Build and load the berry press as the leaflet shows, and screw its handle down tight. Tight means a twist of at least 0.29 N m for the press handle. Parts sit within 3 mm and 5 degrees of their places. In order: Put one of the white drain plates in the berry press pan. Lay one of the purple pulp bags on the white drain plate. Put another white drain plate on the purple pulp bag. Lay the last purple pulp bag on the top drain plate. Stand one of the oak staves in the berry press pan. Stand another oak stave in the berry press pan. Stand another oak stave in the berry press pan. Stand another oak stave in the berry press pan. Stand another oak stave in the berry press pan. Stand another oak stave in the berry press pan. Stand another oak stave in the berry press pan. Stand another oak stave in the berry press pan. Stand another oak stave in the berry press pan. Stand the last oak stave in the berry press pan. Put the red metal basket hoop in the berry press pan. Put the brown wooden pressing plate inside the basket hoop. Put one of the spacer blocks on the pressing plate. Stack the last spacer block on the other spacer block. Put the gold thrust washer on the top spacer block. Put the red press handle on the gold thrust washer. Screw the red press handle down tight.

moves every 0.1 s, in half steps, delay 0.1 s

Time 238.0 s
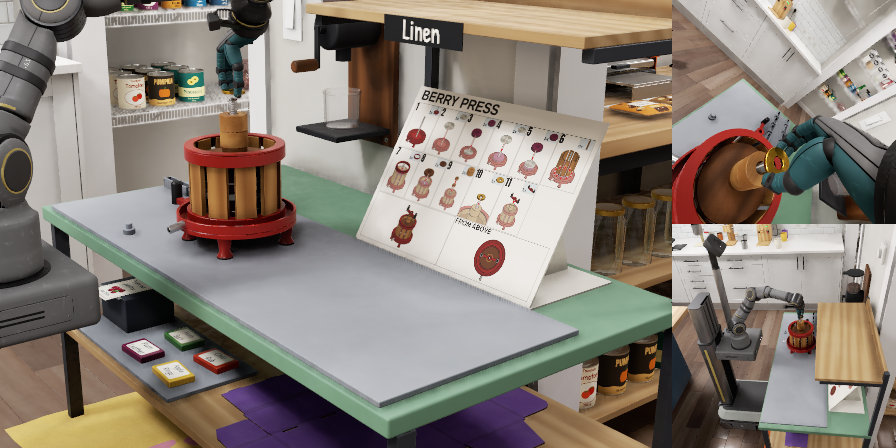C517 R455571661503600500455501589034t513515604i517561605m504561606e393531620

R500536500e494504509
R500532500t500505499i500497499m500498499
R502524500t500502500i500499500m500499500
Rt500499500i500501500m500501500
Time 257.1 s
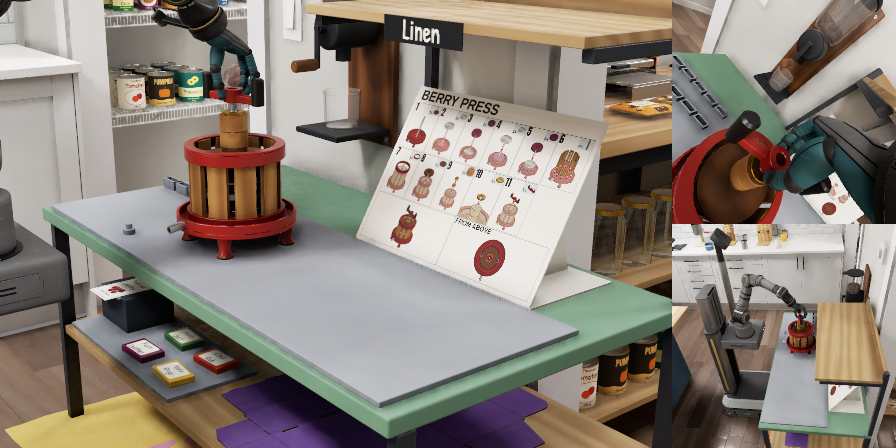C517 R455571661500600499575500566030t513518605i518561606m503559606e360526640

R502452500t500497500i500503500m500503500
R512434498502498500500t500492500i500507500m500509500
R529432494
R555444487500496500500e567506497
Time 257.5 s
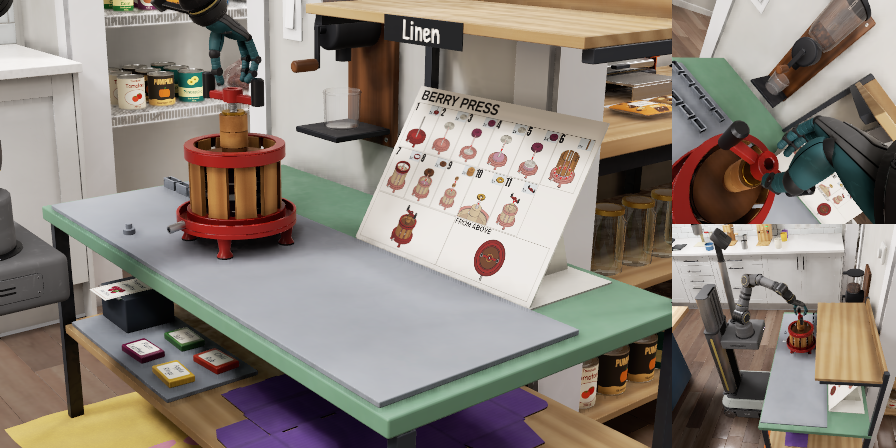C517 R457562661500600500574500567043t513512605i518567606m503567606e362526639

R576462483500494500500t500498500e587518505
R576484483
R564498483502494500500
R538502488
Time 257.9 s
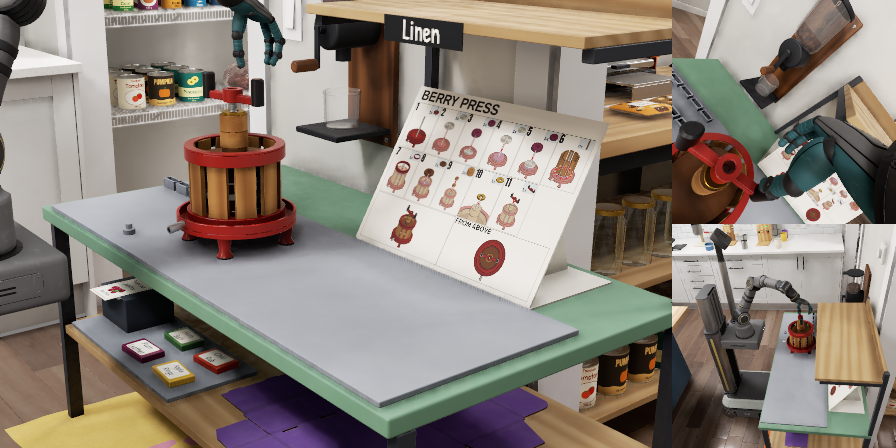C517 R468557658500600499572500569046t513510605i518569606m503569606e375529640

R517502495502498500500
R506500499
hold
hold
hold
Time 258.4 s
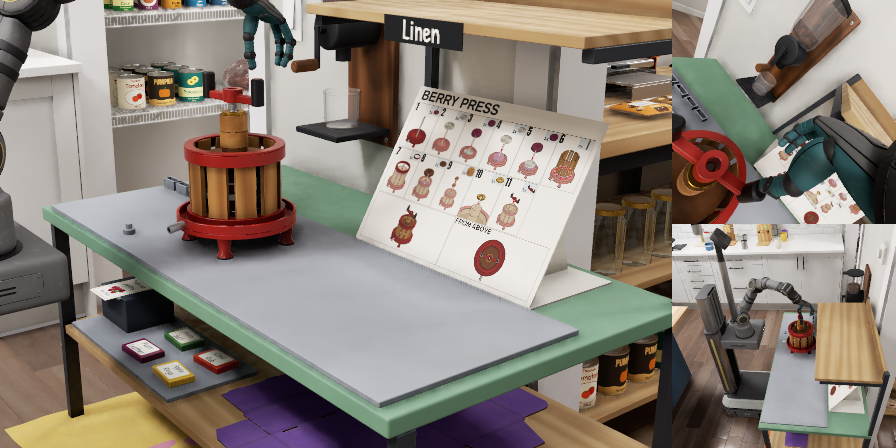C517 R470557658500600500572500570047t513510605i518569606m503569606e378530640

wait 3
R500498500
hold
hold
Rt504502500i500503500
Rt525516499i501516498m500510501
Rt542535488i503535490m500526500
Rt540552473i503539483m500544491
Rt516558463i503533480m501543485
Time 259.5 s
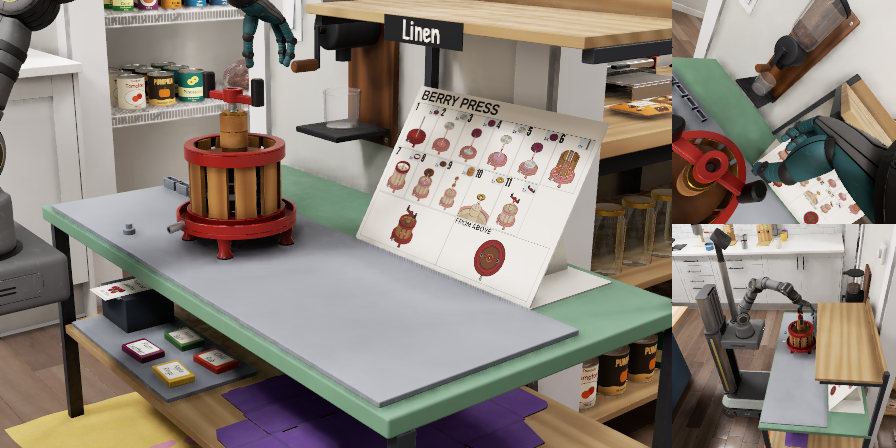C517 R470557658500600500572500570047t547531600i520594601m503587607e378530640

Rt492547467i502518485m501532482
Rt488526481i501509492
Rt494508493i499500500m500503496
Rt498495504i495481515m499482512
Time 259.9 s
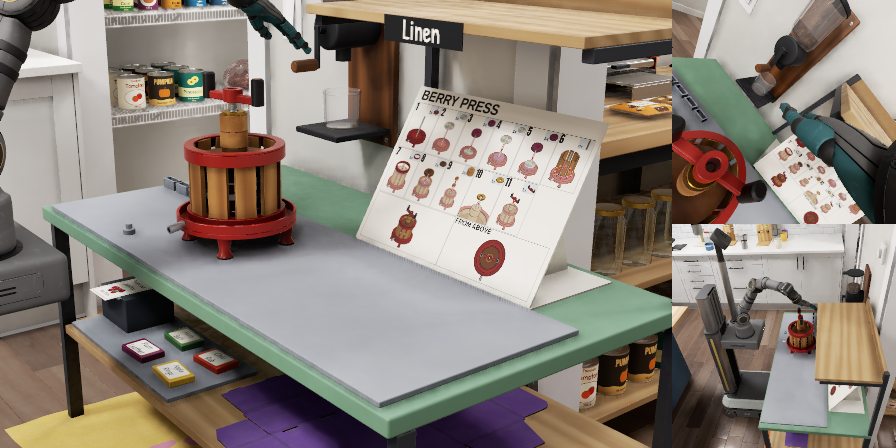C517 R470557658500600500572500570026t552584563i522620583m504627589e378530640

Rt494483511i492454525m499440514
Rt484471511i494433518m501418485
Rt474464501i497444507m502435462
Rt476469494i500467499m502471461
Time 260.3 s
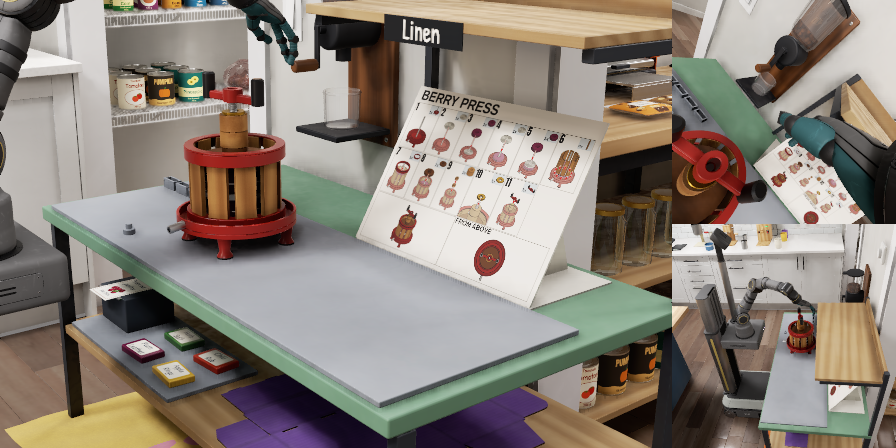C517 R470557658500600500572500570000t540564575i514564608m503551593e378530640

Rt484480495m501494480
Ri500496499
Rt496498498i500496499
R500506500t499499499
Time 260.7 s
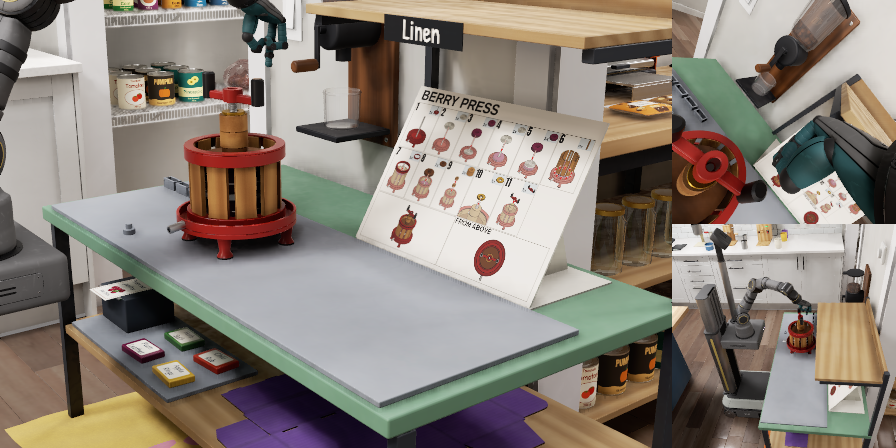C517 R470557658500600500572500570000t520539569i514543606m505537563e378530640

R500516500t499499499i500497499
R500528500t499499499
R502538500
R500540492t499499499
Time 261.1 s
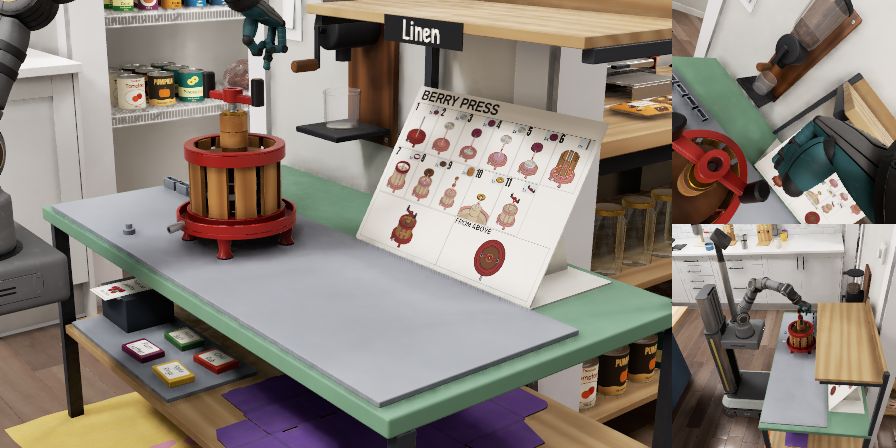C517 R470560658500600500572500570000t519538568i514540605m505537563e377530640

R496532478
R478520453
R453508428e450470463
R426504425e425468462
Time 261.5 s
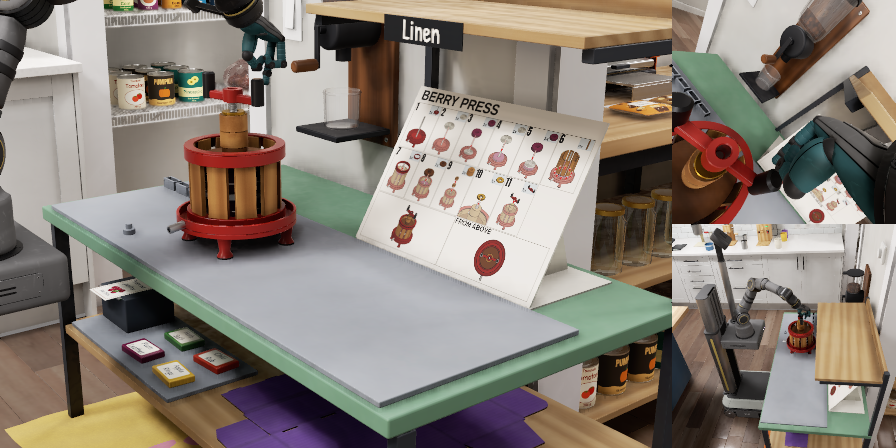C517 R468565654500600500572500570000t518537567i514541605m505537563e373527637

R407504441e412480489
R395506472e405498523
R390502512
R391498548i500498499
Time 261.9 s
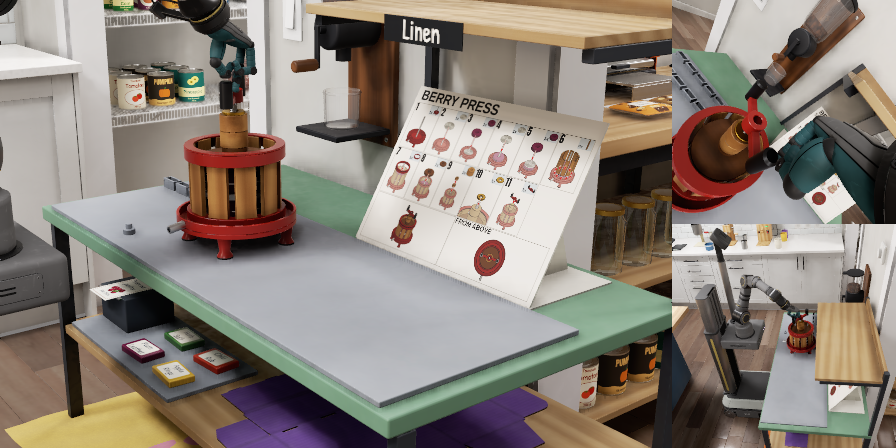C517 R454566645501600501572499570000t518537567i514541605m505537563e358525638

R411496585
R438498610i500498499
R482500624e476520525
R525502624
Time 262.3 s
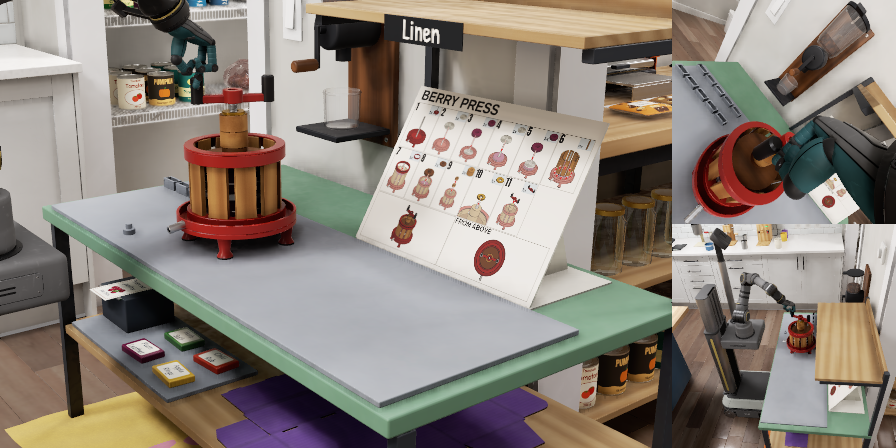C517 R440566658501600500572499570000t518537567i515539604m505537563e346531648

R568502605
R599502578
R620500539e618506509
R626500499e624516508
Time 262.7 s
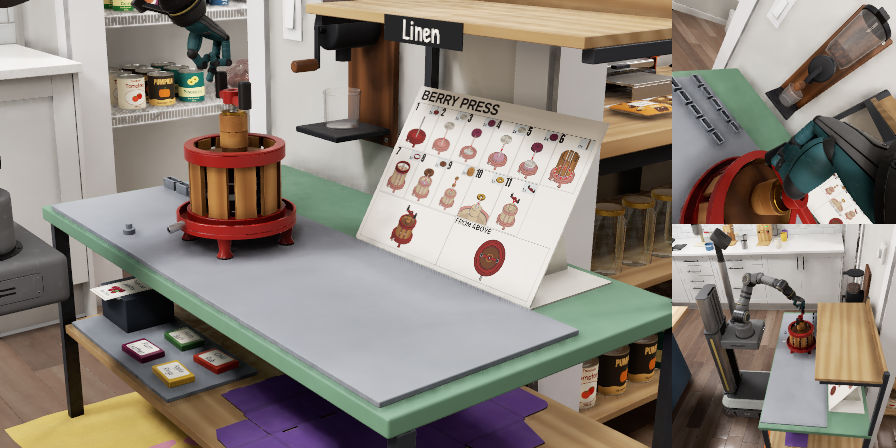C517 R450566675499600499572501570000t518537567i515537603m505537563e359531648

R619500452e614516498
R599502415e594510481
R565500387e561496468
R526500375i500502501e523484461
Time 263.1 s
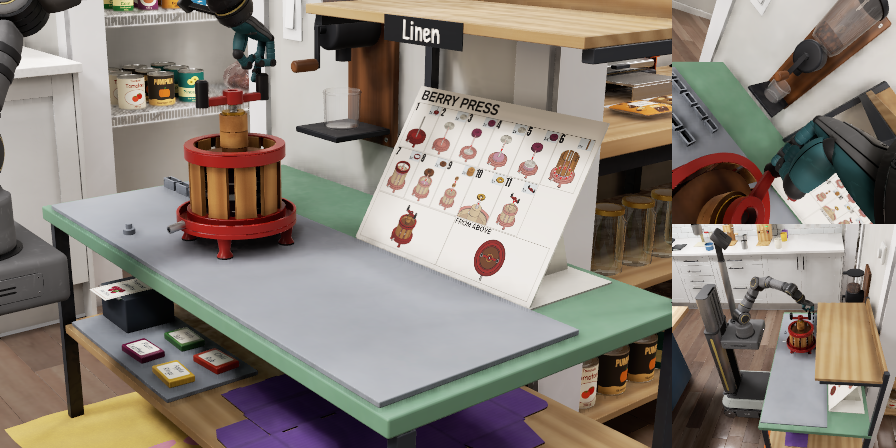C517 R468567668499600500572501570000t518537567i515538603m505537563e376533647

R477498376e477468456
R439498390e440460457
R405500421e406464470
R383504456e392482499
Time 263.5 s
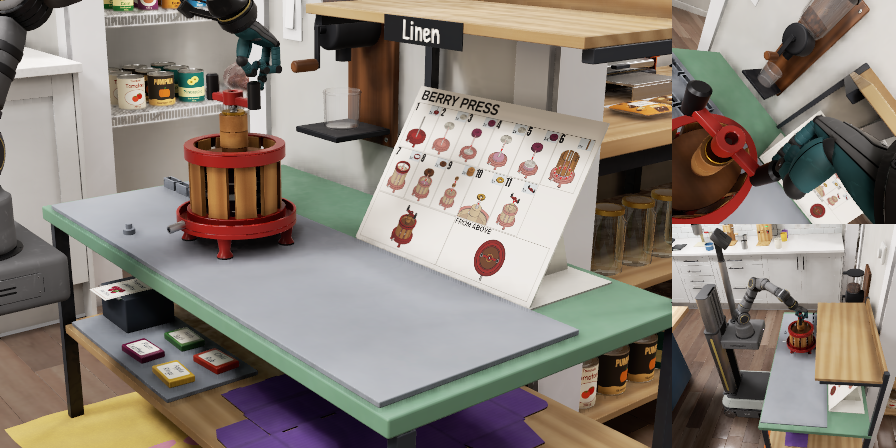C517 R464566648501600501572499570000t518537567i515541605m505537563e369527640

R376506502
R382502542i500499499
R406498582
R436498607i499502500
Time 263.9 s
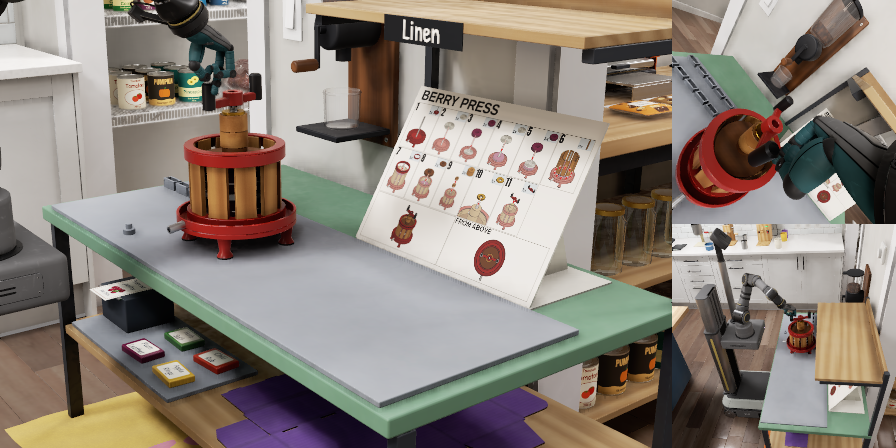C517 R445567648501600501572499570000t518537567i515540604m505537563e351530647

R479498622i499500500
R519502625i499503501
R562502608i500497499e557508519
R594502583e591506515
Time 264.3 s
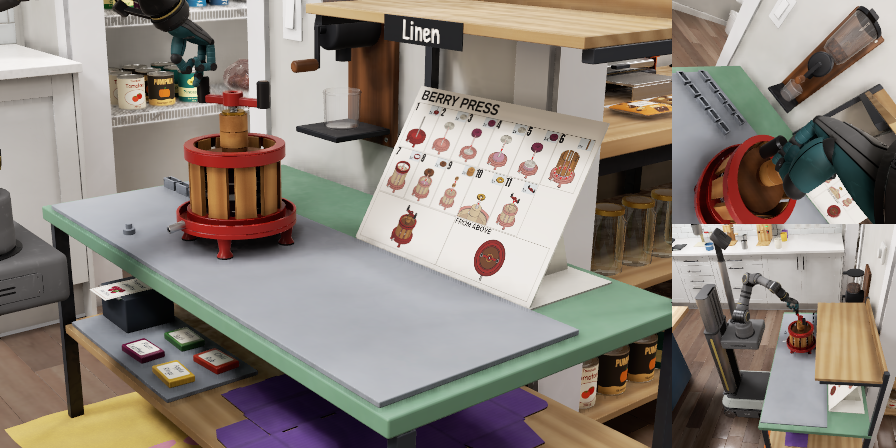C517 R441567668500600500572500570000t518537567i514541604m505537563e349534652

R619502544i501496498e616506508
R627502503i500499500e624510498
R622500455e617510485
R602500419i500499500e599506474
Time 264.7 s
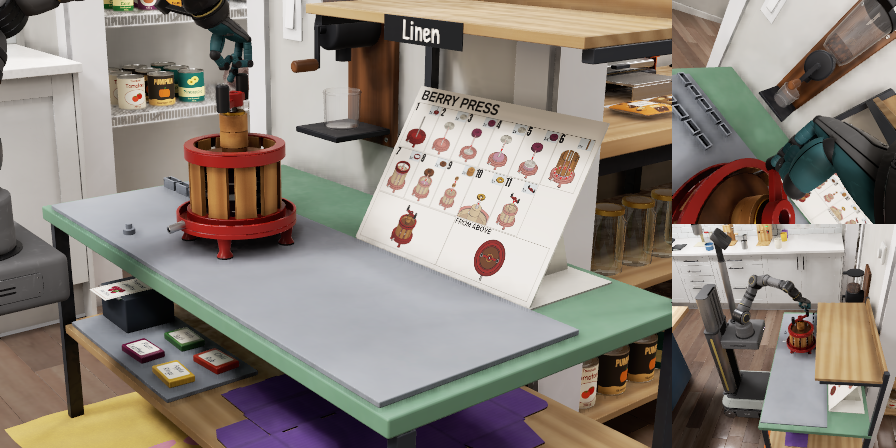C517 R459567675499600499572501570000t518537567i515536603m505537563e369535653

R568500389i500497499e566494464
R531500378e531484463
R494500387
R474500409
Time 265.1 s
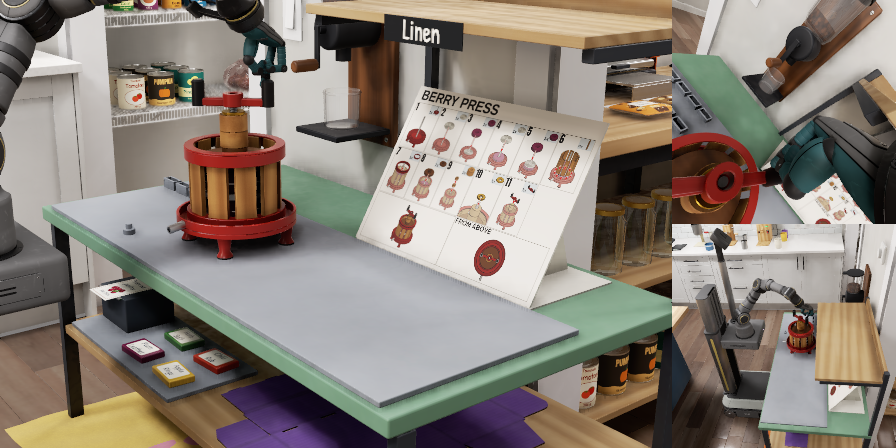C517 R470568658500600500572500570000t518537568i515534602m505537563e377534647

R473500444i500499499
Ri500500499
Ri500501500
hold
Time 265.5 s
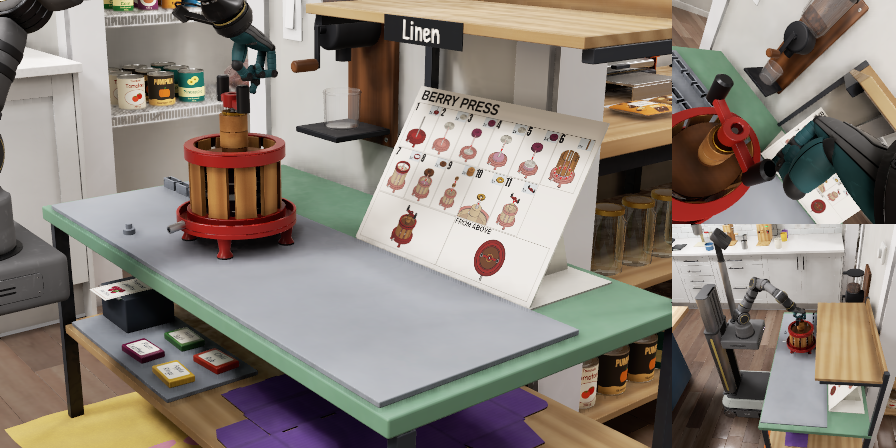C517 R466568649500600501572499570000t518537568i516535602m505537563e374531645

Ri499502501
Ri499504502
R486500491i499504502
R460500475
R425500470e431486502
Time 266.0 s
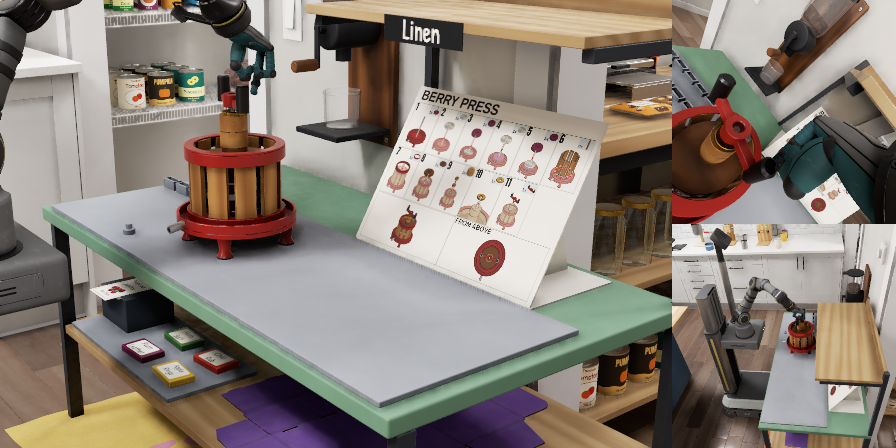C517 R464568648500600500572500570000t518537568i514541605m505537563e372530644

R394500478e406496519
R382500511
R385500549
R411500585
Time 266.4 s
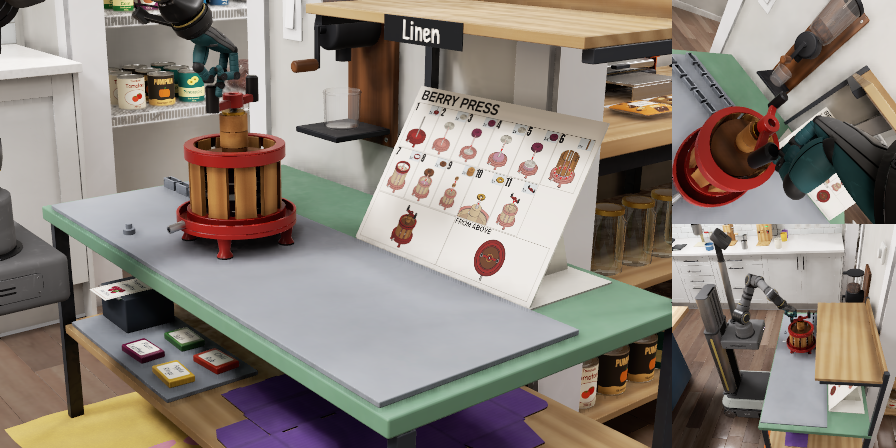C517 R446568647501600500572499570000t518537568i514541605m505537563e355531649

R443500611
R486500623
R529502623
R570502604e561510518
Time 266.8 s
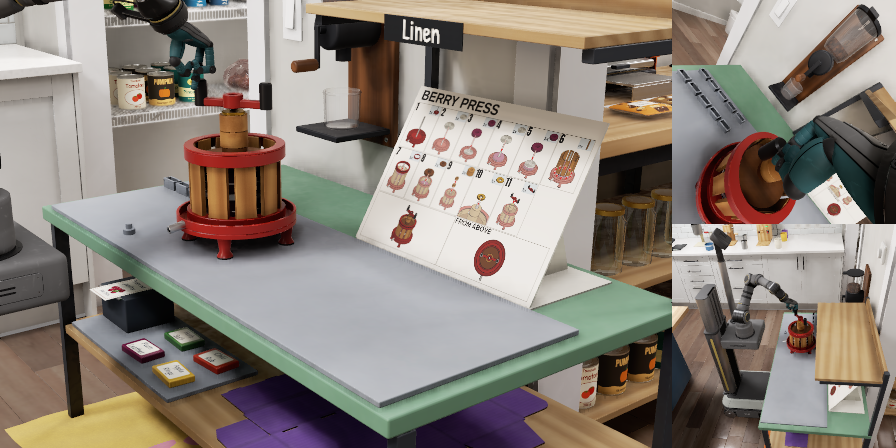C517 R441568666500600500572500570000t518537568i515539604m505537563e348537655

R603502575e596506513
R623502535e617506503
R631502492i500502501e626506489
R618502446e615504475
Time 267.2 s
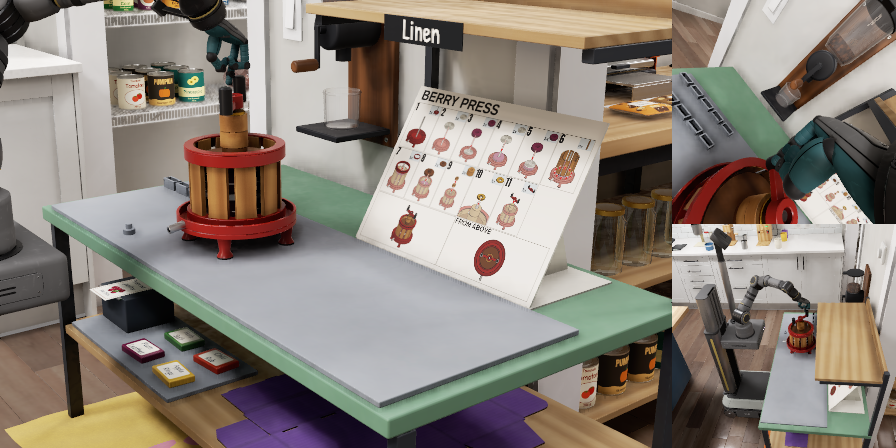C517 R458568675499600499572501570000t518537568i515539604m505537563e365538656

R596500409e595500467
R556500383e558490462
R517500370e521478463
R471500375i499501500e480470469
